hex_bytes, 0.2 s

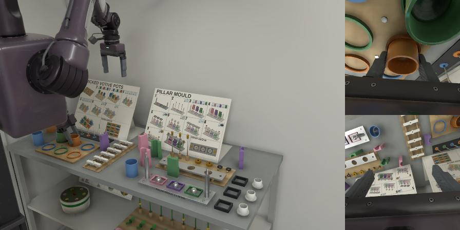R -255 308 1297, 0 100 0, -75 0 67, 110. L -524 688 1441, 35 93 -10, 26 0 97, 55. Base. Camera 729, -1 37 93, 100 3 0

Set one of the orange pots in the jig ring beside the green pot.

80080080080080080000080880380A800800800456800800800
